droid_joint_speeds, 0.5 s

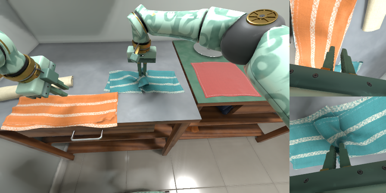R joints 117 1 -108 54 -101 98 -154, 643 -15 824, -1 0 -100, 8 100 0, 9. L joints 105 68 -79 126 112 -100 -1, 515 273 866, 30 -10 -95, 95 2 30, 16. Torso joints 154. Base. Head -3 52. Camera 231 -4 1176, 61 -3 -79, -5 -100 0

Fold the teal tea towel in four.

[-0.08, -0.01, -0.01, -0.03, -0.02, -0.07, 0.02, 0.94, 0.00, 0.00, 0.00, 0.00, 0.00, 0.00, 0.00, 0.85, 0.000, 0.000, 0.000, 0.000, 0.00, 0.00]
